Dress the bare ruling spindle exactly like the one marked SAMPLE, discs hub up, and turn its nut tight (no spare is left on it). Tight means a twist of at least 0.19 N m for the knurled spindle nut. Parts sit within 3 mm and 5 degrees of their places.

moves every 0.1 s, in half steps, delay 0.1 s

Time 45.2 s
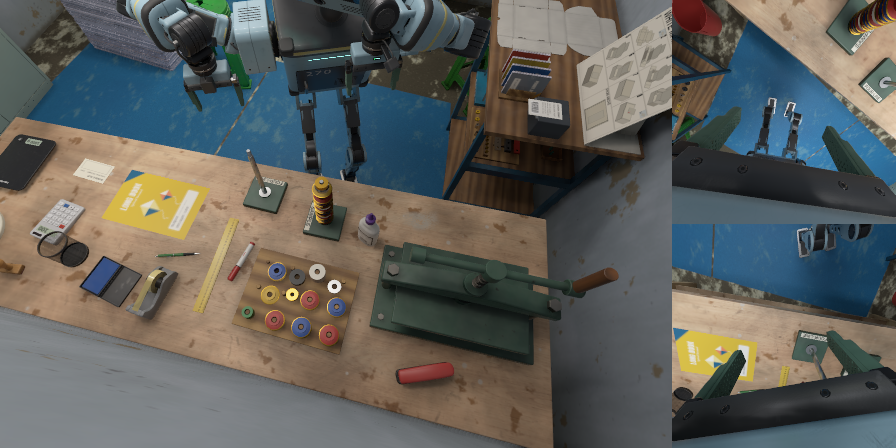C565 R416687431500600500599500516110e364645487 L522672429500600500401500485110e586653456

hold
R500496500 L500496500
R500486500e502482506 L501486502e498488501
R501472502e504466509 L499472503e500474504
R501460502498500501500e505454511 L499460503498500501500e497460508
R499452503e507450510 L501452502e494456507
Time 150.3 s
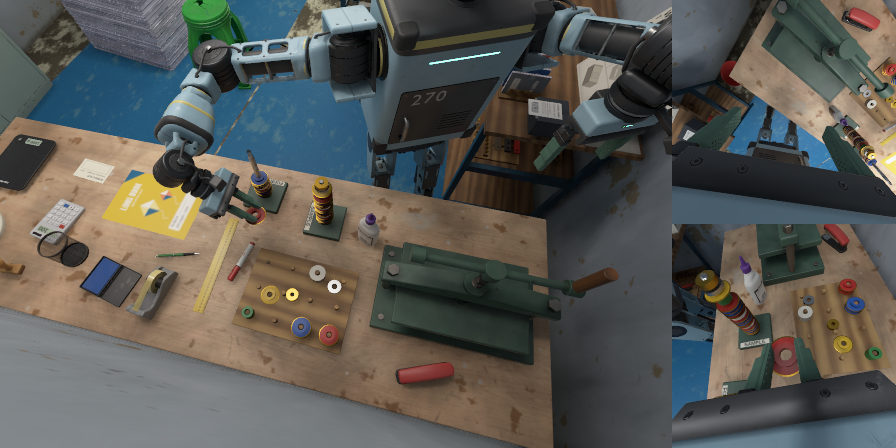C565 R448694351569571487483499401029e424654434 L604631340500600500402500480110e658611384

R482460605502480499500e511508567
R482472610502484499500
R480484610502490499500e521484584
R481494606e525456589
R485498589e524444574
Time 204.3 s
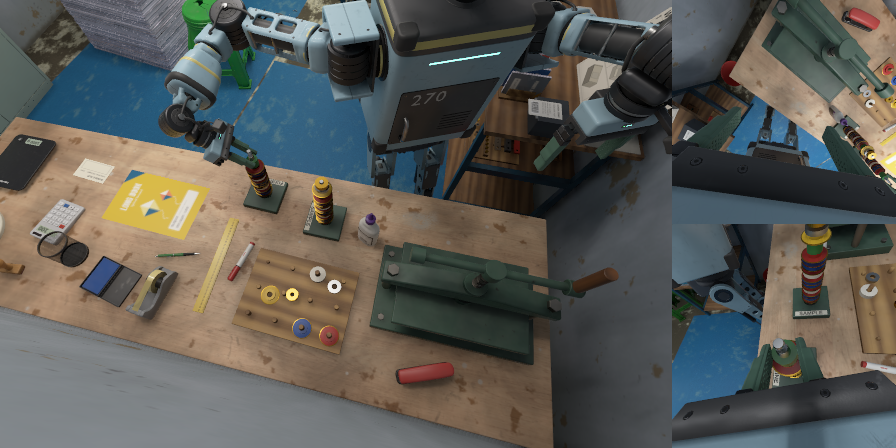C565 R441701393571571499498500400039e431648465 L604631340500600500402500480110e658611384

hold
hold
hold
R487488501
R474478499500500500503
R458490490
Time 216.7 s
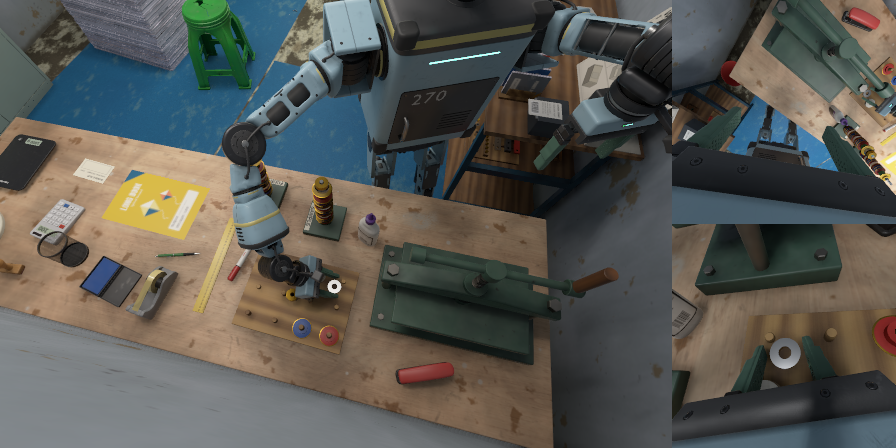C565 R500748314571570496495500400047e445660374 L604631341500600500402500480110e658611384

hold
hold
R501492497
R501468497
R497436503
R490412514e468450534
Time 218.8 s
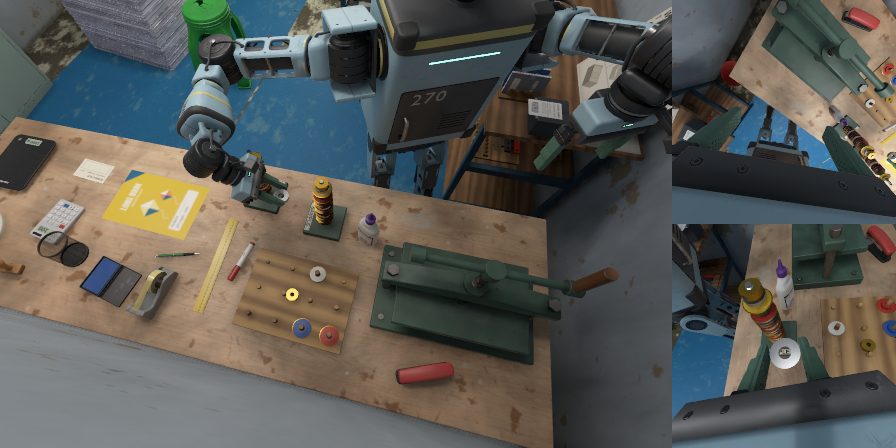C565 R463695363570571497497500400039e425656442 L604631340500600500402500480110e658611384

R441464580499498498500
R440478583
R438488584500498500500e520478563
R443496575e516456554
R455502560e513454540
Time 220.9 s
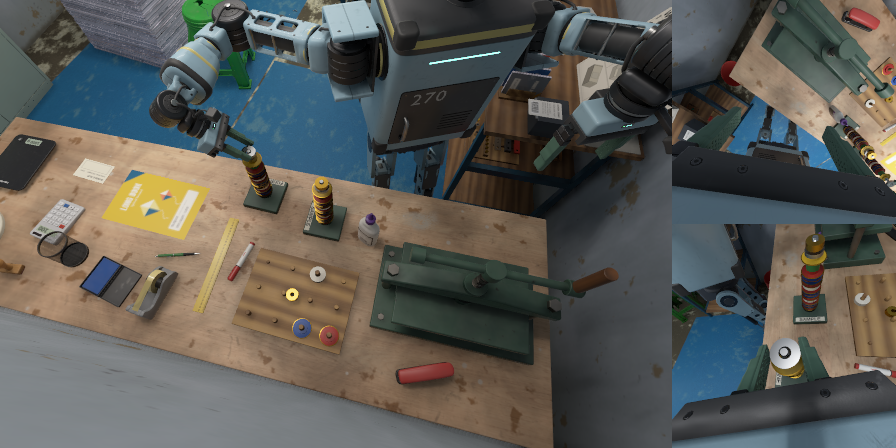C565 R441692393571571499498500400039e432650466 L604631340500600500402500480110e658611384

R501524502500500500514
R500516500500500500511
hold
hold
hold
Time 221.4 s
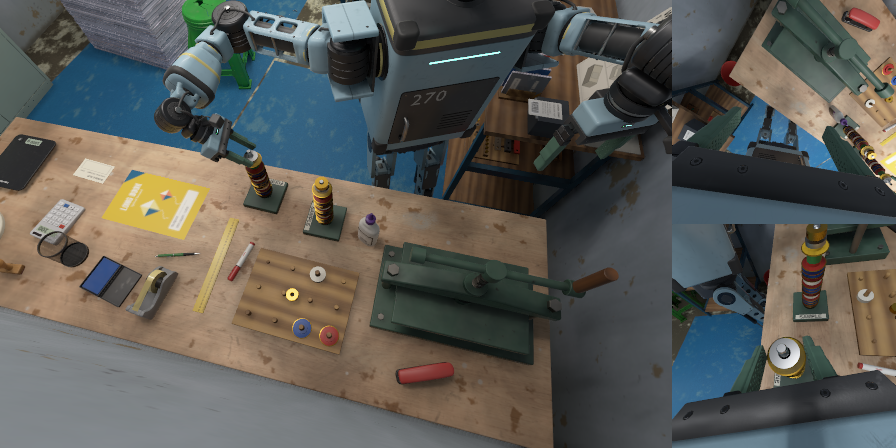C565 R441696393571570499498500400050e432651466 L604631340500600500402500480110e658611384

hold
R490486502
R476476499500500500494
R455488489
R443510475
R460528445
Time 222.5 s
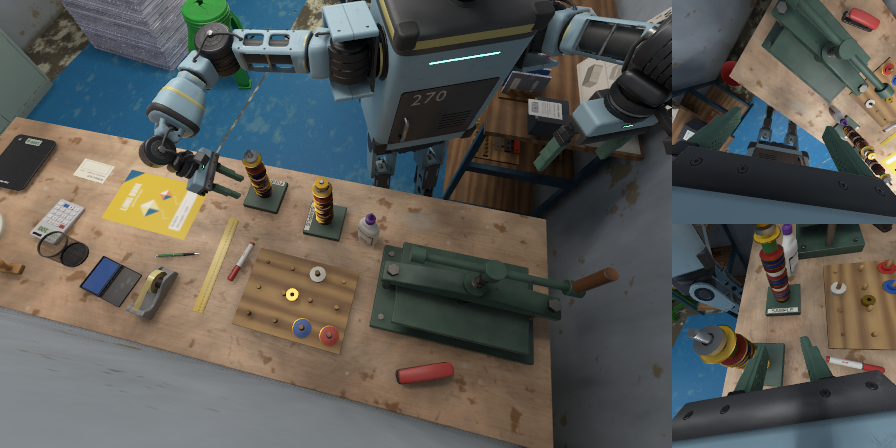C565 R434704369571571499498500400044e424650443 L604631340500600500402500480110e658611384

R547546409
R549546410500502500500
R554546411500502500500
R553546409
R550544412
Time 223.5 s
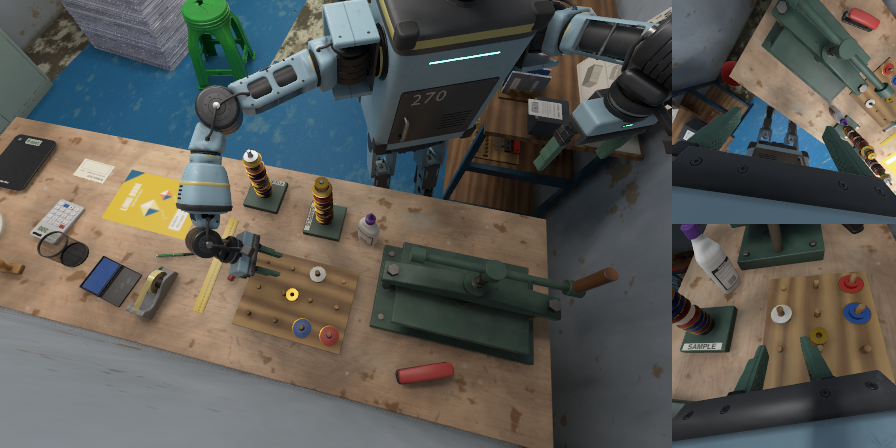C565 R461729322571570497496500400044e432652392 L604631340500600500402500480110e658611384

R540534427498502501500e553526426
R529530448e544526447
R515512471
R506506493
hold
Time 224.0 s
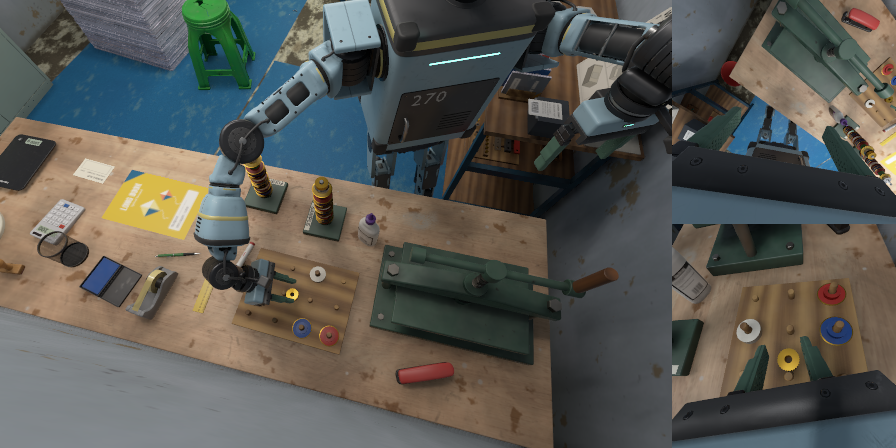C565 R469736307571571497495500400044e445657375 L604631340500600500402500480110e658611384

hold
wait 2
R498502501
R496504501
hold
hold
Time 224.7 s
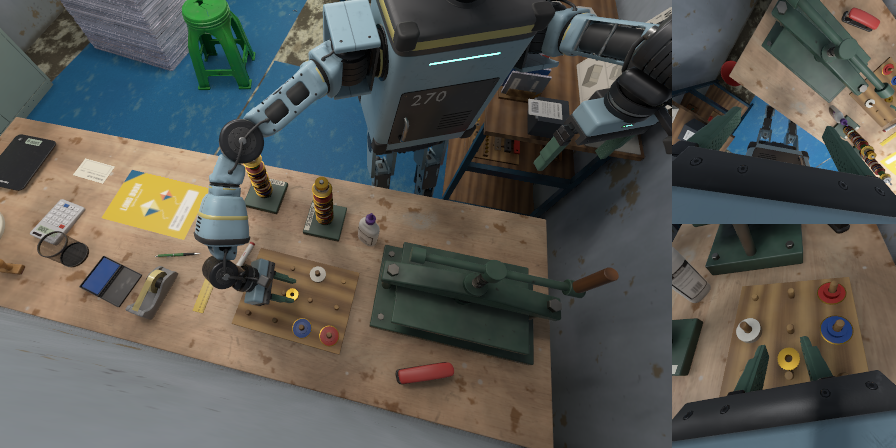C565 R469736308571571496495500400044e444658375 L604631340500600500402500480110e658611384

hold
R501522502
R501542502
R500550500
R501542497
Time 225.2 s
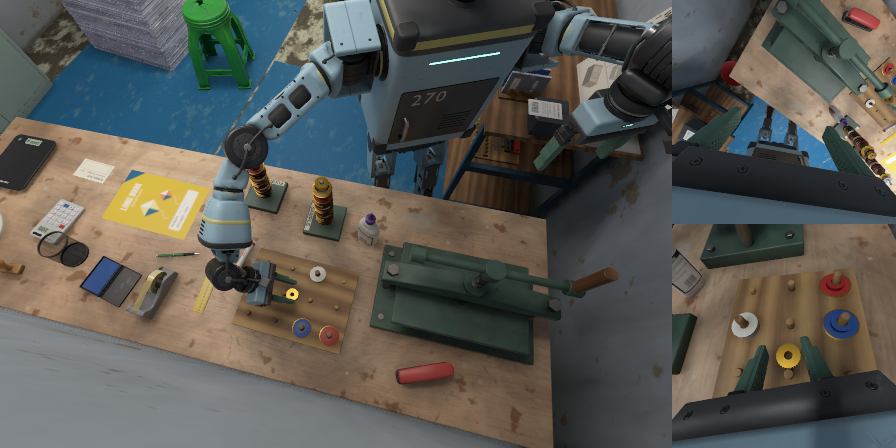C565 R469742308571571497495500400044e446661373 L604631340500600500402500480110e658611384

R502526499
R500510500
hold
R500500500500502500480
hold
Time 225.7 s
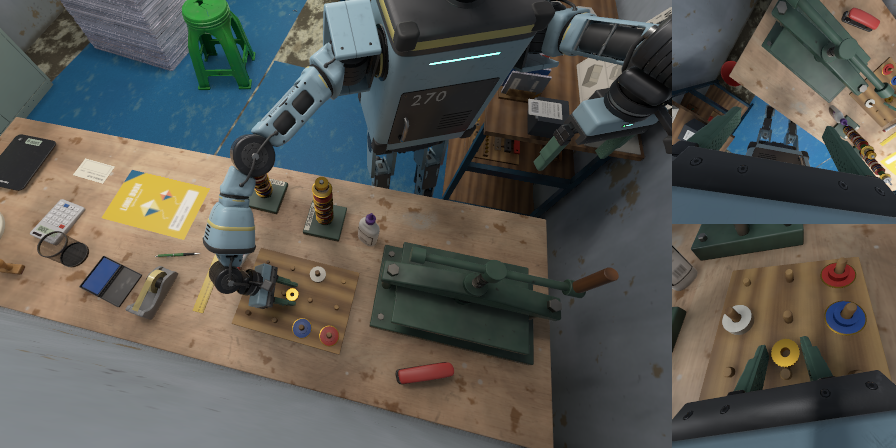C565 R469747308571570496495500400040e449666372 L604631340500600500402500480110e658611384

hold
hold
R500496500
R500474500
R499446503
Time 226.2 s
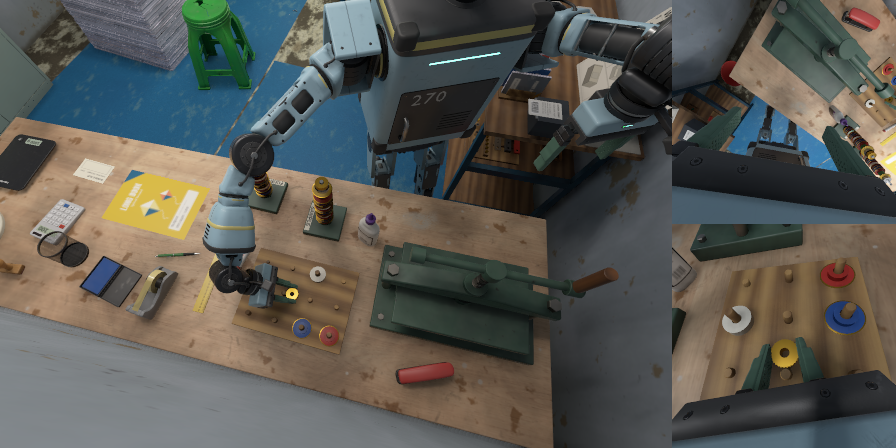C565 R469746308571571496494500400032e449665372 L604631340500600500402500480110e658611384

R496420512
R491408527
R483414551502498499500
R477428573
R475436585
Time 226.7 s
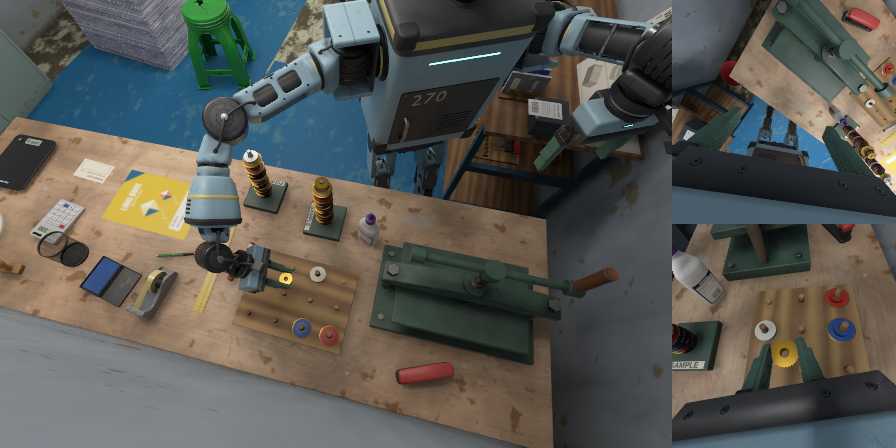C565 R467725316570571496495500400032e437652384 L604631340500600500402500480110e658611384

R473436587501498497500
R475438587
R475438585
R473438585500496500500e480518600
R472438588e489526600
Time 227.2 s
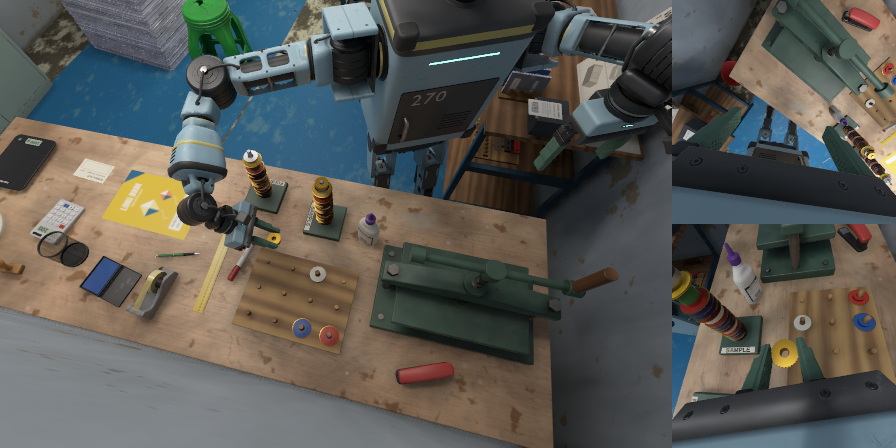C565 R459708338570571496495500400032e425650413 L604631340500600500402500480110e658611384

R473438587
R472438588
R472440588502498499500
R470444591e509514574
R470452595501496497500e513516574
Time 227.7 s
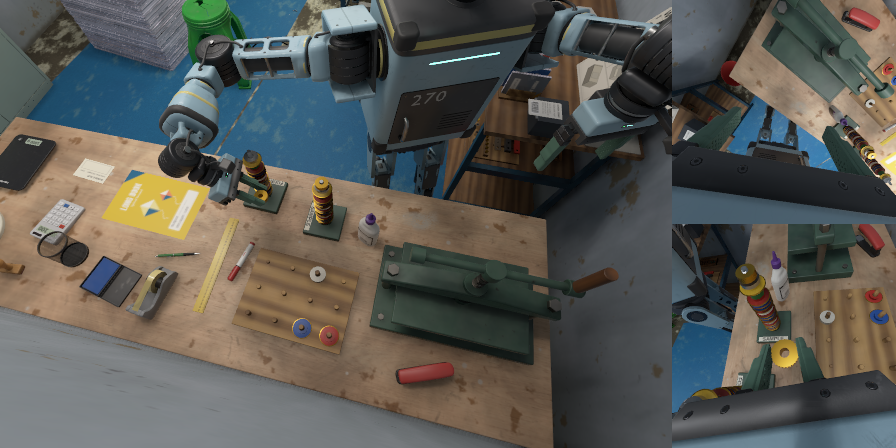C565 R452692361570571497497499400032e424655438 L604631340500600500402500480110e658611384

R467464598
R467480603e521482582
R466490601e523454583
R472498584e523444566
R479502562e520458546
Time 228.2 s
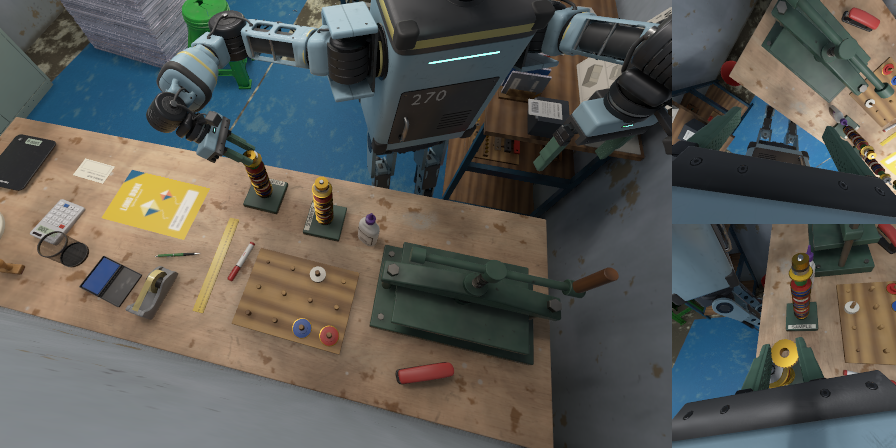C565 R443686388571571498498499400032e429653460 L604631340500600500402500480110e658611384

R489502532
hold
hold
hold
hold
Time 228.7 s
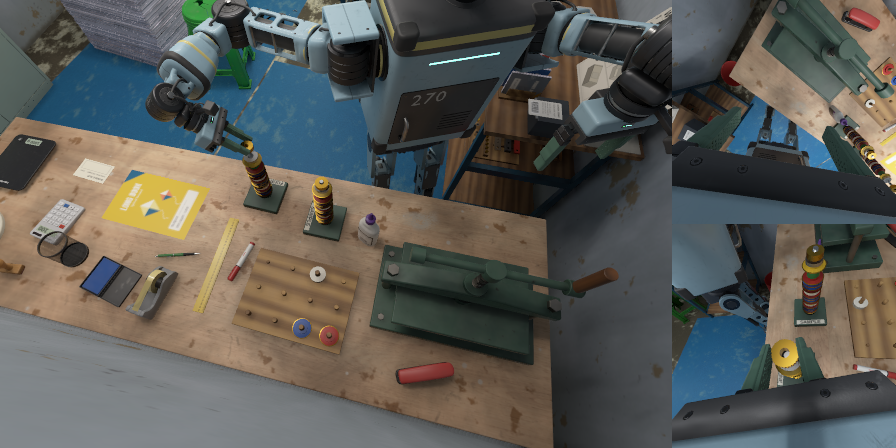C565 R441686393571570499498500400032e432648466 L604631340500600500402500480110e658611384

hold
R500498500
R501496497
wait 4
R500504500
R500508500
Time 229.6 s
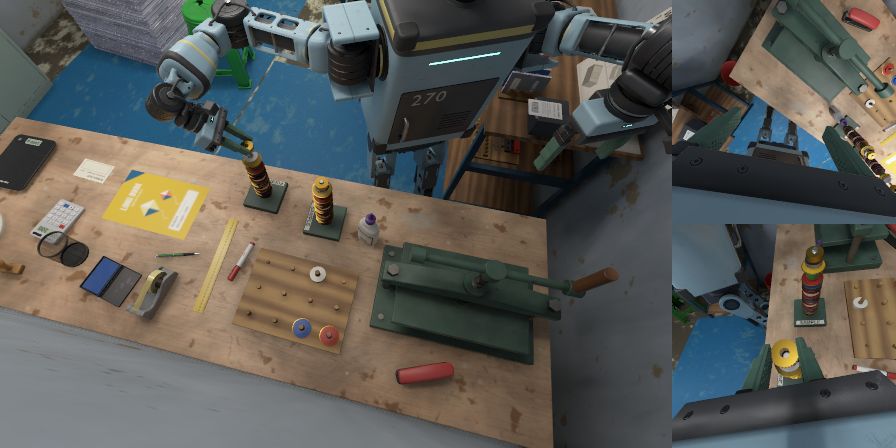C565 R441686393571570499498500400032e432648466 L604631340500600500402500480110e658611384

R500510500
R500510500
R500510500
R500510500501500502500
R500510500
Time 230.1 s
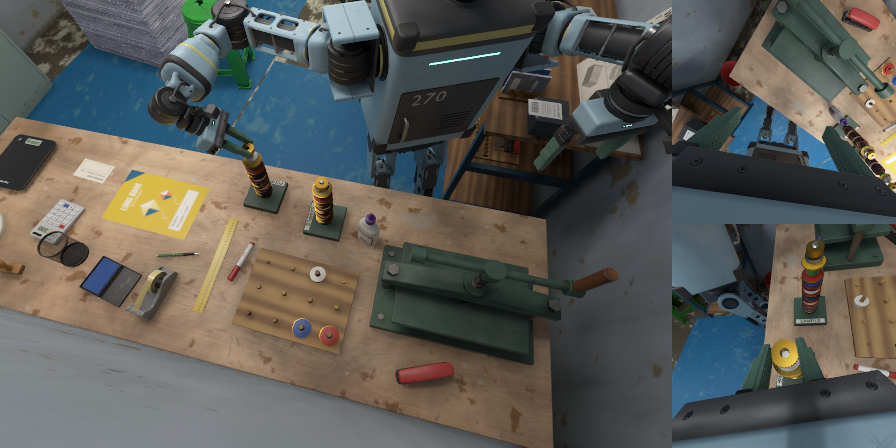C565 R441689393571570499498500400032e432648466 L604631340500600500402500480110e658611384

R500510500
R500510500
R500510500
R500510500
R500498500
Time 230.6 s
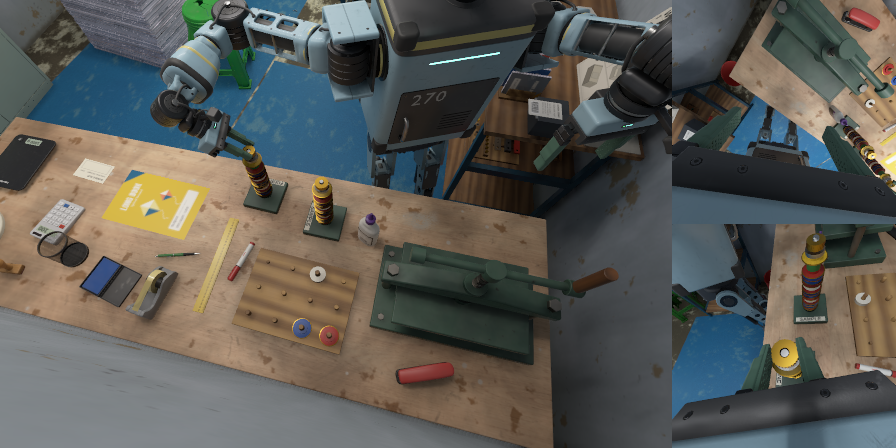C565 R441691393570571499498500400032e432648466 L604631341500600500402500480110e658611384

hold
hold
hold
hold
hold
R500498500500500500520
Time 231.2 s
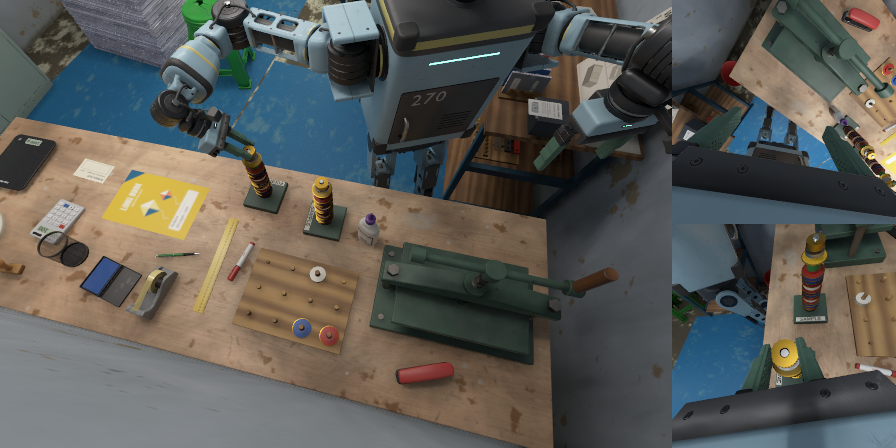C565 R441691393570571499498500400032e432648466 L604631340500600500402500480110e658611384

hold
hold
hold
R500502500501500504500
R500502500501500515500
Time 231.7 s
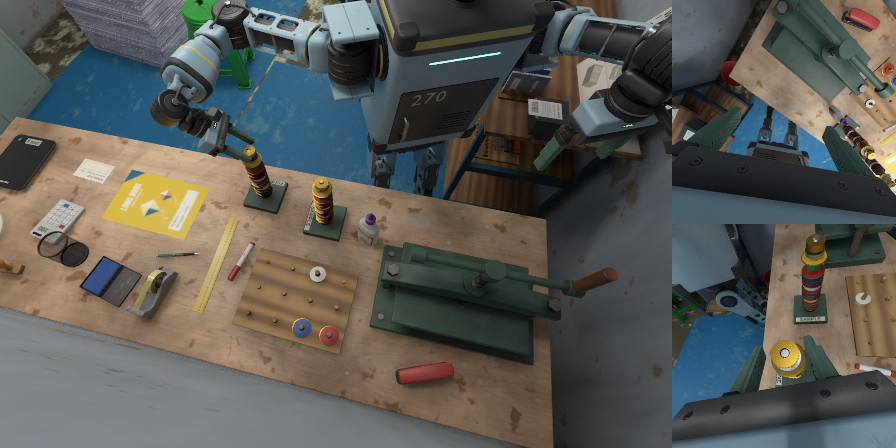C565 R441691393570571499498500400052e432648466 L604631340500600500402500480110e658611384

R498504501500500528500
R498504501500500534500
R498504501501500536500
R497504499501500536500
R496504500501500536500e506486510
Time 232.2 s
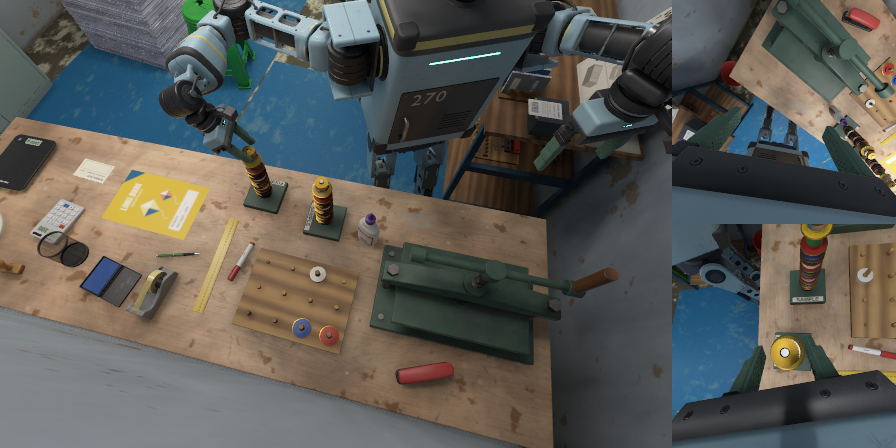C565 R441692393548588499498500400052e433644469 L604631340500600500402500480110e658611384

R496502500501502536500
R496502500501502536500
R496502501502500538500
R498500501501500536500
R497500499501500532500e503488501
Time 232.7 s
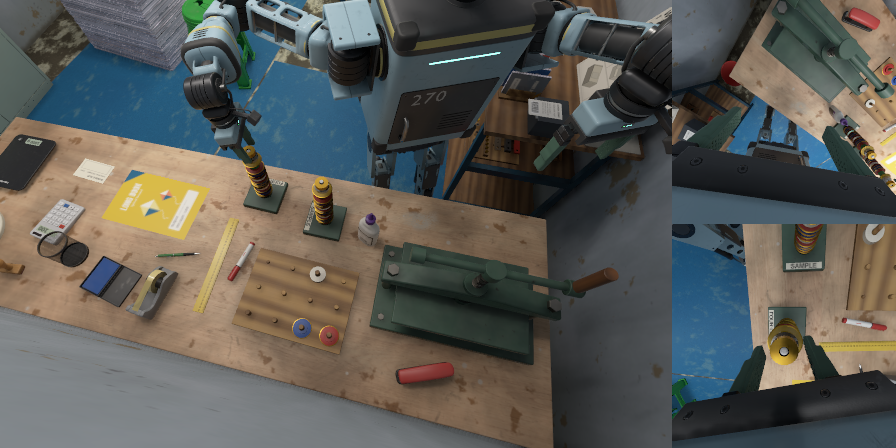C565 R440692393516599500498500400052e435639471 L604631340500600500402500480110e658611384

R496500500499486526500
R498500501499448515500
R500500500500412506500
R500502500500398500500e496514500
R500502500500408500500
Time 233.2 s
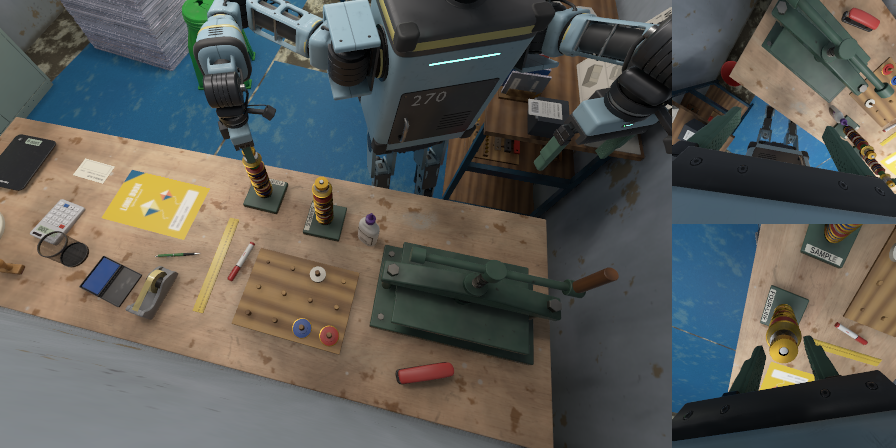C565 R439692393500600500542500409052e435637471 L604631340500600500402500480110e658611384

R500500500500446500500
hold
hold
hold
hold
R501502502500500500472
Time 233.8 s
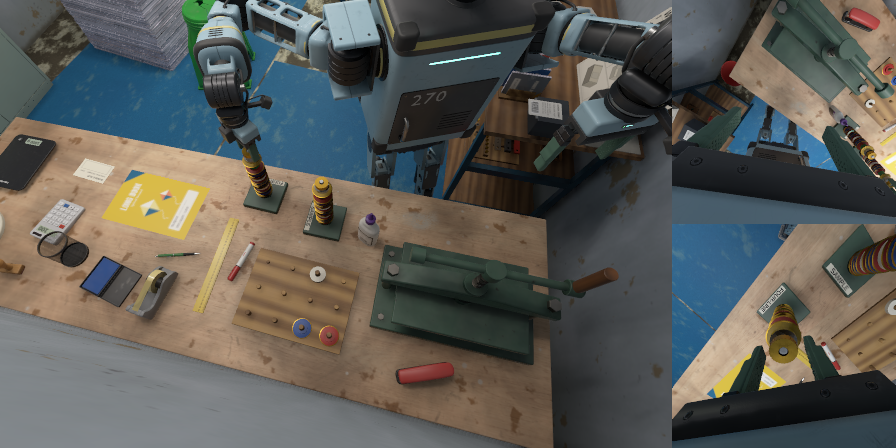C565 R439692393500600500569500428052e435639471 L604631340500600500402500480110e658611384

hold
hold
hold
hold
hold
R500500500500544500500
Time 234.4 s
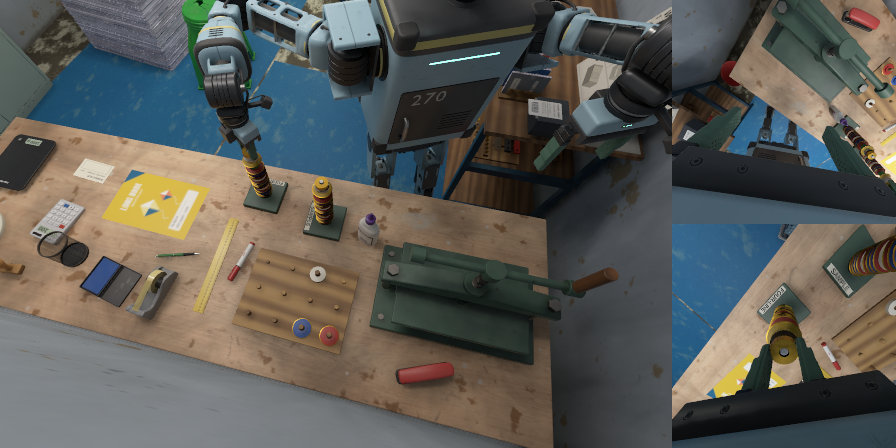C565 R439693393500600500569500428032e435639471 L604631340500600500402500480110e658611384

R500500500500586500490e501494502
R500500500500602500500
R500500500500604500500e503492501
R500500500500604500500
R500500500499604498500e503490501
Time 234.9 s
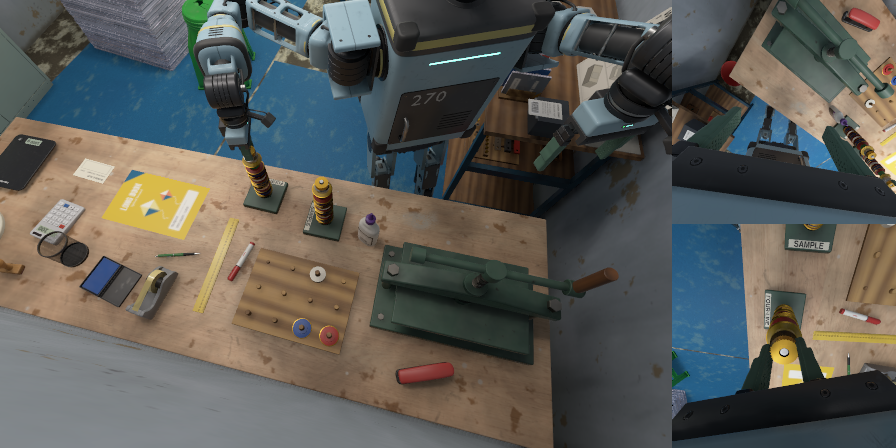C565 R439693393500600500497500400032e435637471 L604631340500600500402500480110e658611384

R498500501499604498500
R498500501500604500500e501490502
R498500501499604498500
R501500502499604498500
R501500502500604500500e503488501
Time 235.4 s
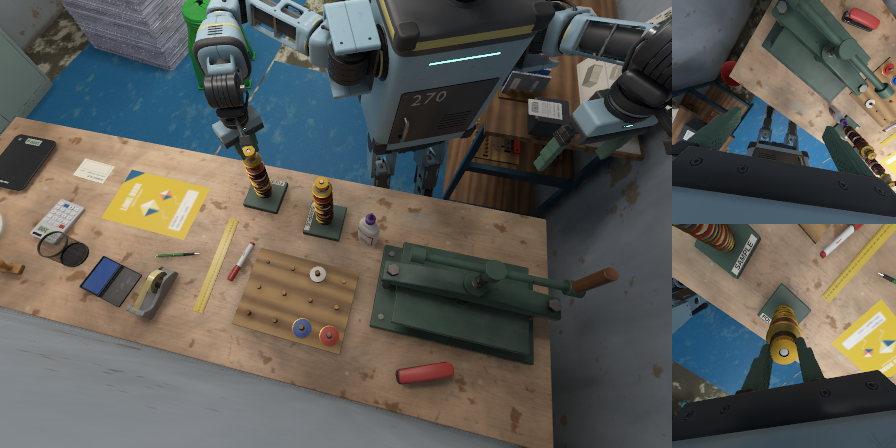C565 R439693393500600500416500445032e436633471 L604631340500600500402500480110e658611384

R501500502500604500500
R501500502499604498500
R501500502499604498500e504488500
R501500502499604498500
R501500502499604498500e504488499
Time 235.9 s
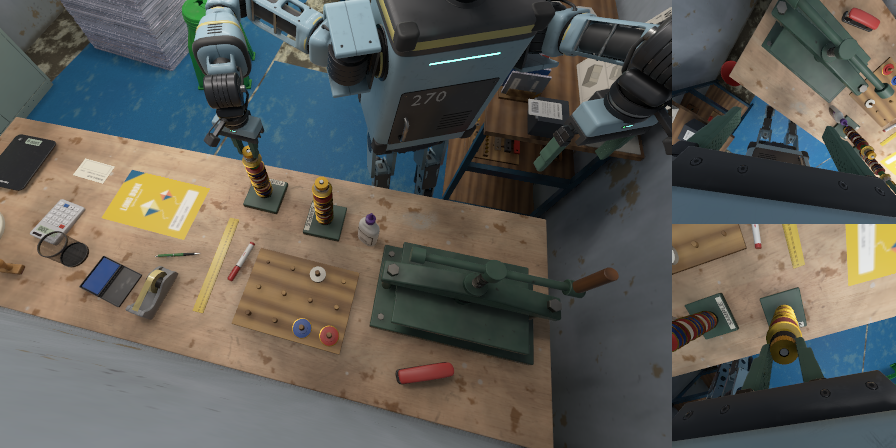C565 R439693393500600500407500538032e436629471 L604631340500600500402500480110e658611384

R501500502499604498500
R503500501499604498500e504486499
R503498501499604498500
R503498501499604498500e504486499
R502498499499602498500
